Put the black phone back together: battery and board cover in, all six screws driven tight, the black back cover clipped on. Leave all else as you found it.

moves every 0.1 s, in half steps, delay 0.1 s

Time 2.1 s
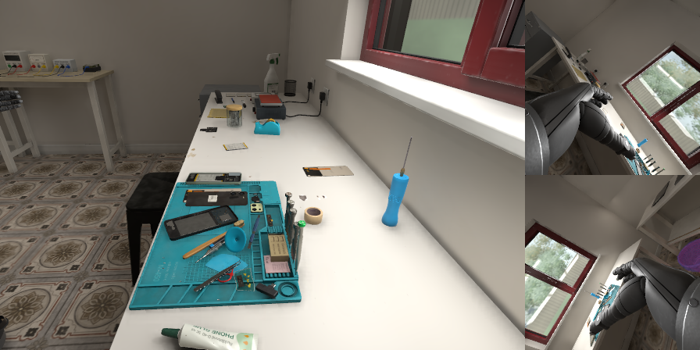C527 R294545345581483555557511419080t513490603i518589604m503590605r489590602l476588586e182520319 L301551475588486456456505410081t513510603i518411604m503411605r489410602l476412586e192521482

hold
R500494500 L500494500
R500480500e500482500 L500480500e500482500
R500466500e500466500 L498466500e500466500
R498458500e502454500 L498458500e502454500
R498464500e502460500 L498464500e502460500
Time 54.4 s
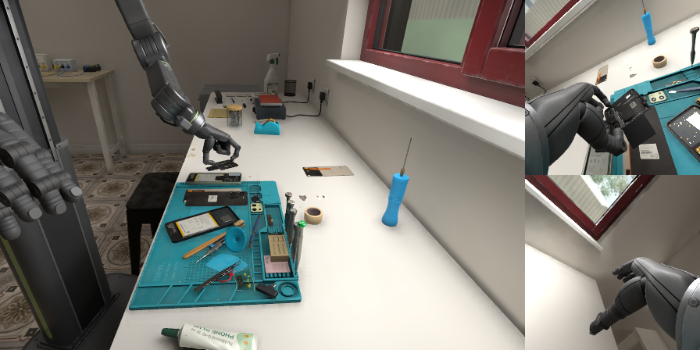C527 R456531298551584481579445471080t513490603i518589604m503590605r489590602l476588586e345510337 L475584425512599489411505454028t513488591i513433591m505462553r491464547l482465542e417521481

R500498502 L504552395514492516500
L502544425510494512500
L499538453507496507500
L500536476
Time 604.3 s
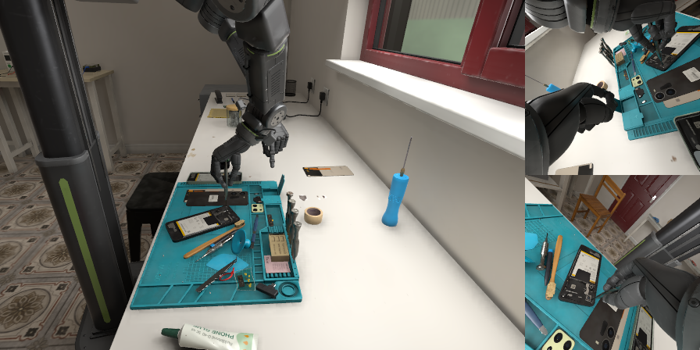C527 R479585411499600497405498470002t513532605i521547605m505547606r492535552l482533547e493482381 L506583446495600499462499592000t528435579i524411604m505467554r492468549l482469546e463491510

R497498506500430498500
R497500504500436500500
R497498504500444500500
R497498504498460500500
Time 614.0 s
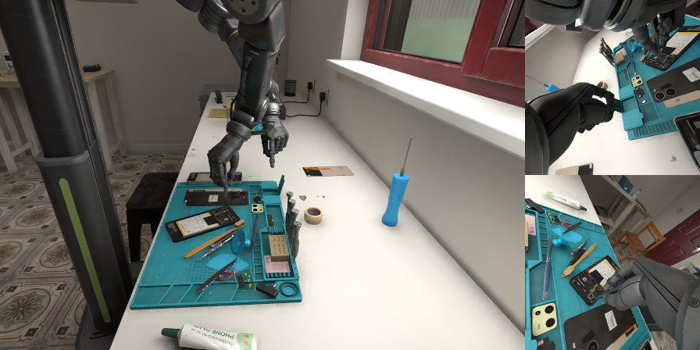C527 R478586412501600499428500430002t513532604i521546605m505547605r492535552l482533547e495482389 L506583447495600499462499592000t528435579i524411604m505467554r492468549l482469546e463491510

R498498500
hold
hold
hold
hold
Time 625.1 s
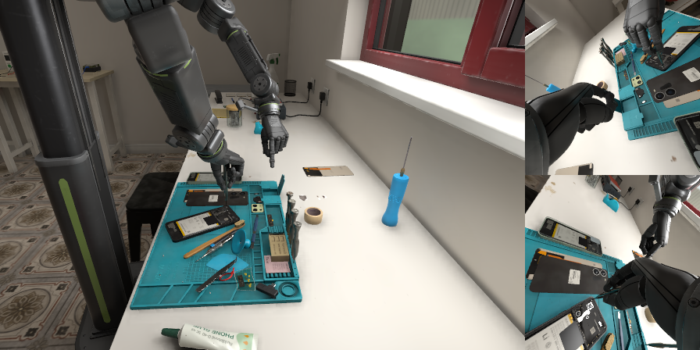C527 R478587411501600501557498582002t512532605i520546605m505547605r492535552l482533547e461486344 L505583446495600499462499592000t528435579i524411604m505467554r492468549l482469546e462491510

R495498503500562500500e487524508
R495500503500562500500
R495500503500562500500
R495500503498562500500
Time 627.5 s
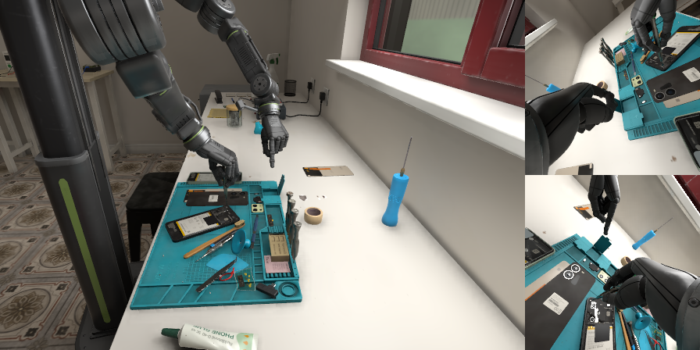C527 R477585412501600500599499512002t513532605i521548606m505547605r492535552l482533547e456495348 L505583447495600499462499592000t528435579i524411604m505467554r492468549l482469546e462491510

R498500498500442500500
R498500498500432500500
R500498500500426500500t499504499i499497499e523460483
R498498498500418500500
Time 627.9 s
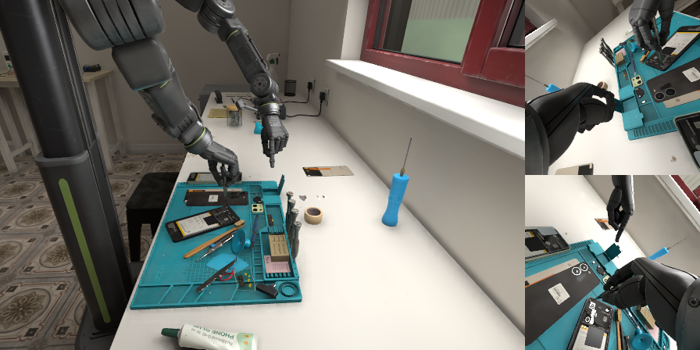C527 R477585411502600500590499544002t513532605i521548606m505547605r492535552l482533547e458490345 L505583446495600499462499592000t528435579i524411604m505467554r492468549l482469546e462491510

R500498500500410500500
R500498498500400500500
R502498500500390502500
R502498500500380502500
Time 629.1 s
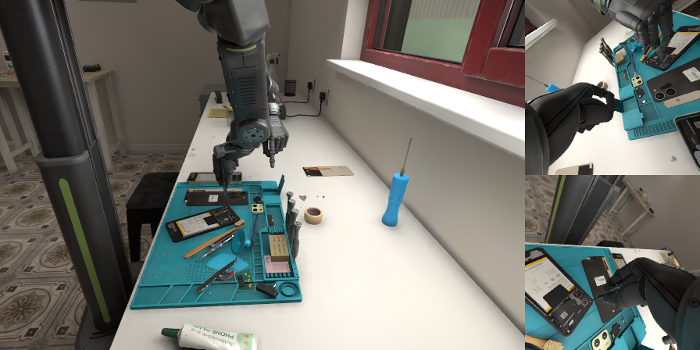C527 R478585411501600502424499564002t513532605i520547606m505547605r492535552l482533547e486479363 L506583447495600499462499592000t528435579i524411604m505467554r492468549l482469546e462491510

R501498504498376498500
R499498504498386498500e525518571
R499500506498394498500e520518566
R499500506498404498500
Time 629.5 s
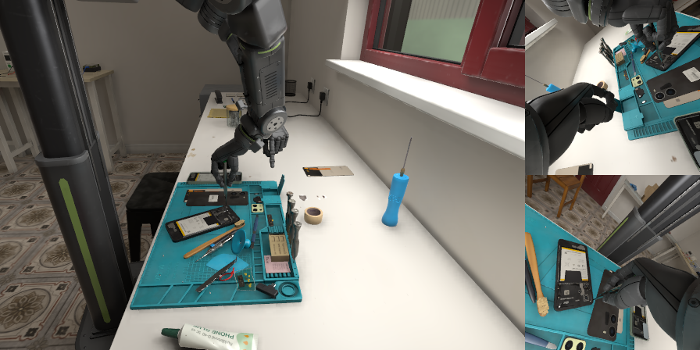C527 R478585411501600502400501502002t513532605i520547606m505547605r492535552l482533547e491481373 L506583447495600499462499592000t528435579i524411604m505467554r492468549l482469546e462491510

R497500506498412500500e507520546
R497498506500422500500
R497498506500430500500
R497498504500436498500
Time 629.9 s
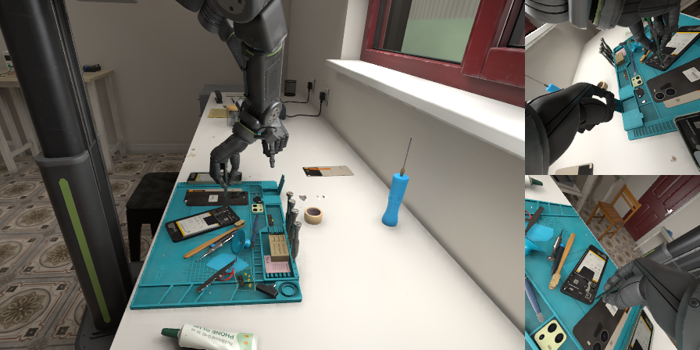C527 R478585412500600502411501455002t513532605i520547606m505547605r492535552l482533547e492483380 L506583446495600499462499592000t528435579i524411604m505467554r492468549l482469546e462491510

R497500504500444498500
R497500504500460500500
R498498502
hold
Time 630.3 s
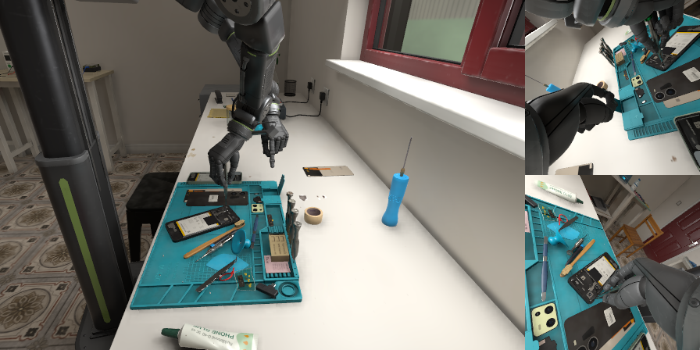C527 R479585412499600503427501431002t513532605i520547606m505547605r492535552l482533547e493483384 L506583447495600499462499592000t528435579i524411604m505467554r492468549l482469546e462491510

hold
hold
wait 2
R500500500
R504502501
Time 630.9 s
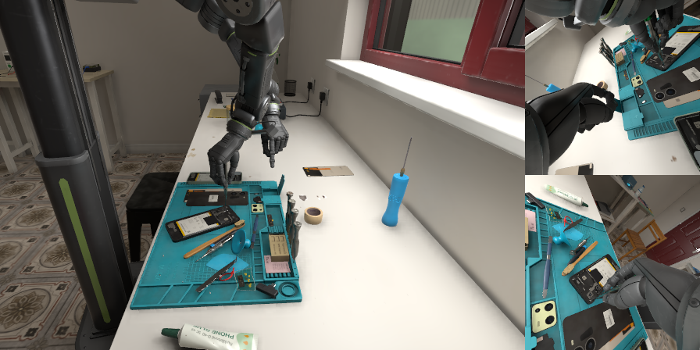C527 R478585412499600503429501430002t513532605i520547606m505547605r492535552l482533547e493483385 L506583447495600499462499592000t528435579i524411604m505467554r492468549l482469546e462491510

R504504501
R502504500
R498504500
R498504500
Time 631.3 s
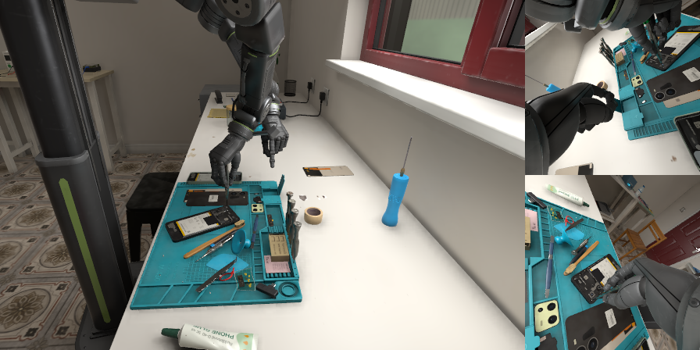C527 R479586412499600503428501430002t513532605i520547606m505547605r492535552l482533547e493484385 L506583447495600499462499592000t528435579i524411604m505467554r492468549l482469546e462491510

hold
hold
R498500502
hold
hold
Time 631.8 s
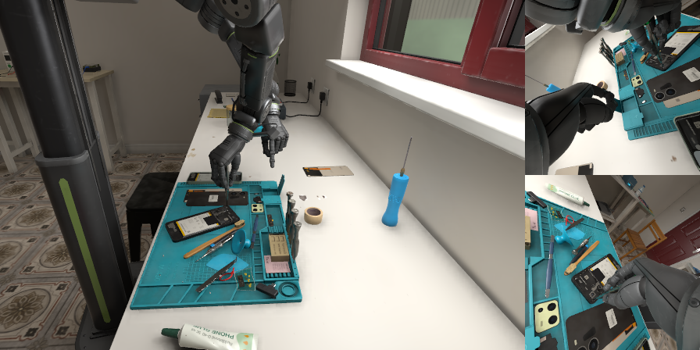C527 R479587412499600503429501430002t512532605i520547605m505547605r492535552l482533547e493484385 L506583447495600499462499592000t528435579i524411604m505467554r492468549l482469546e462491510

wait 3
R498500502
hold
R496502501
R496502501498508500500
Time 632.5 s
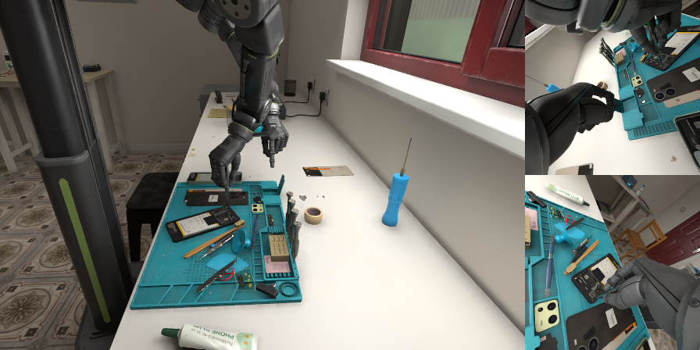C527 R479587412499600503428501430002t512532605i520547605m505547605r492535552l482533547e493484385 L506583447495600499462499592000t528435579i524411604m505467554r492468549l482469546e462491510

R498502500498516500500
R498502500500530500500
R498502498500542500500
R496500497500556500500
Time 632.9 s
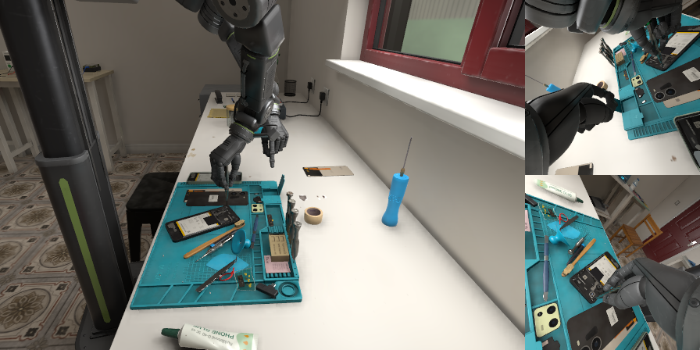C527 R479587412499600502420501440002t512532605i520547605m505547605r492535552l482533547e492485383 L505583447495600499462499592000t528435579i524411604m505467554r492468549l482469546e462491510

R496500497500568500500
R498500498500576500500
R498500498500582500500
R496500497500584500500
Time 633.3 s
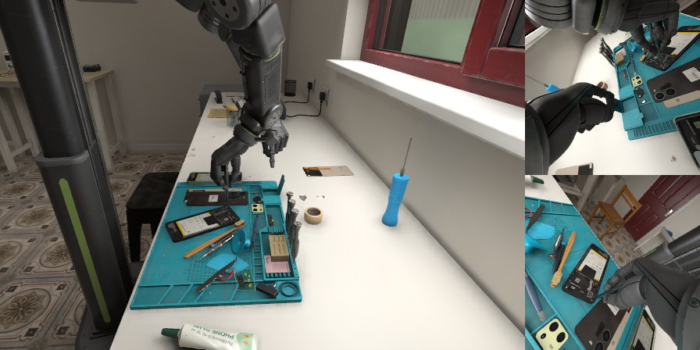C527 R479587412500600502403500475002t512532605i520546605m505547605r492535552l482533547e489485376 L506583447495600499462499592000t528435579i524411604m505467554r492468549l482469546e462491510

R496500497500586500500
R496500497500586500500
R496500497502586500500
R494500499500586500500
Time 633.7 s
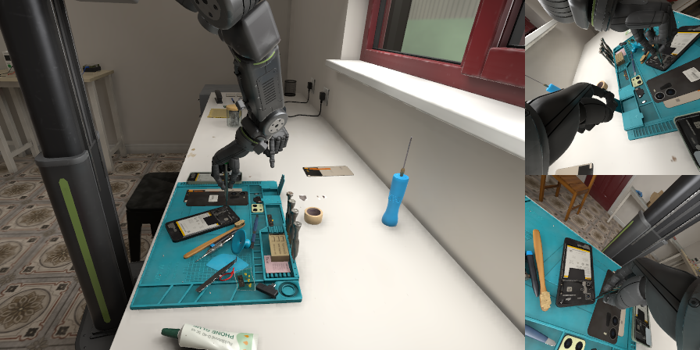C527 R479587411501600502402500522002t512532605i520546605m505547605r492535552l482533547e485485366 L506583446495600499462499592000t528435579i524411604m505467554r492468549l482469546e462491510

R496500499500586500500t502505498
R496500499500586500500e469492451
R494502499500586498500
R496500499500586498500
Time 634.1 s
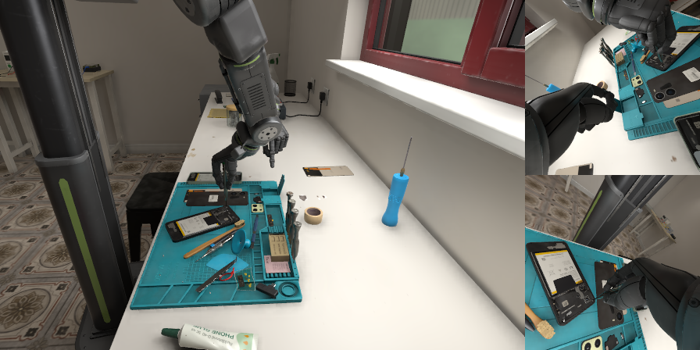C527 R478587411502600501423501564002t512532604i520546605m505547605r492535552l482533547e480484358 L506583447495600499462499592000t528435579i524411604m505467554r492468549l482469546e462491510

R494500499500586500500
R494500501502586500500
R494500501502584500500
R496500501500580498500
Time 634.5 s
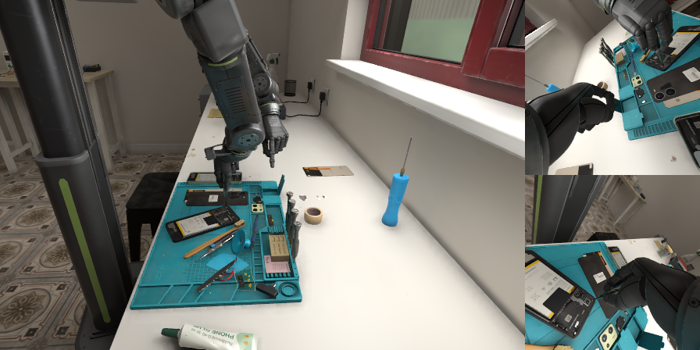C527 R478587411502600500460500592002t512532604i520547605m505547605r492535552l482533547e474482351 L505583446495600499462499592000t528435579i524411604m505467554r492468549l482469546e462491510

R496500501500574500500
R496500501500564500500
R496500501500556500500
R495500503500550500500
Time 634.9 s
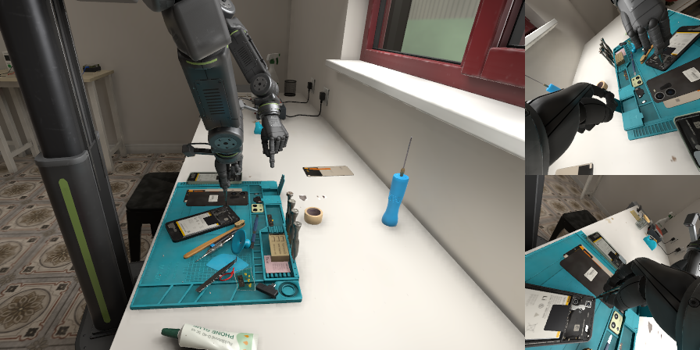C527 R478587411502600499497501600002t512532604i520547605m505547605r492535552l482533547e472481349 L505583447495600499462499592000t528435579i524411604m505467554r492468549l482469546e462491510

R495500503500546500500
R495500503500546500500
R495500503500546498500
R495500503500548498500
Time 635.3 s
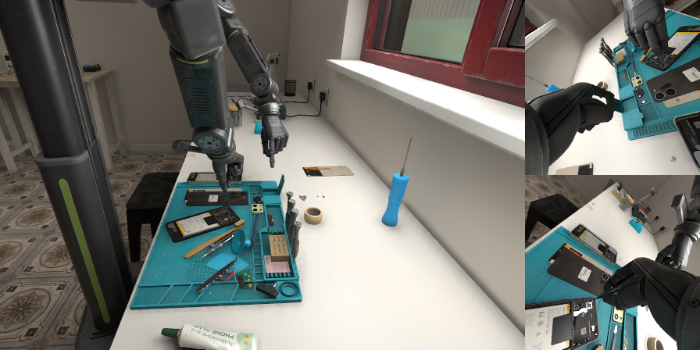C527 R477587411502600499522500598002t512532604i520547605m505547605r492535552l482533547e472481348 L505583447495600499462499592000t528435579i524411604m505467554r492468549l482469546e462491510

R496500501500548500500
R495500503500550500500e496510501
R495500503500552500500
R495500503500554500500
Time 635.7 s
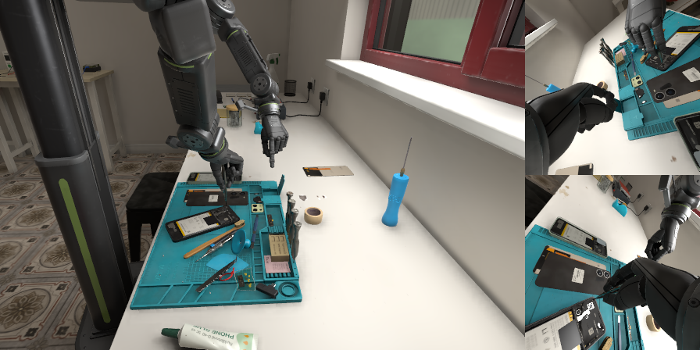C527 R477587412502600499548500588002t512532604i520547605m505547605r492535552l482533547e471482348 L505583446495600499462499592000t528435579i524411604m505467554r492468549l482469546e462491510

R497500504498556500500
R497500504498558500500
R497500504500560500500
R495500503500562500500
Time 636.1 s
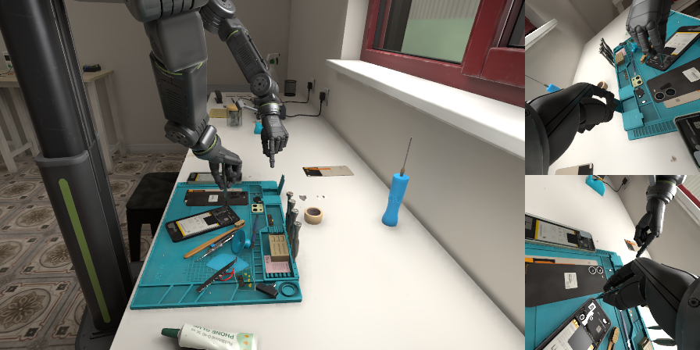C527 R477587412501600498573501568002t512532604i520547605m505547605r492535552l482533547e469486349 L505583447495600499462499592000t528435579i524411604m505467554r492468549l482469546e463491510

R497500504500562498500e490528515
R497500504498564498500
R497500504498564498500
R497500504500562500500
